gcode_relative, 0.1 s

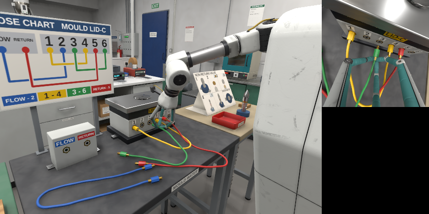R 621 -180 76, 45 -5 -89, -8 -100 2, 6, tips 0 -10 200, 5 6 199, -6 8 201. Base. Camera -15 268 429, 77 -55 -32, -57 -82 4

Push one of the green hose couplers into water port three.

G91 G1 X3.9 Y0.8 Z-0.3 A0.1 B0.4 C-0.1 S0.0
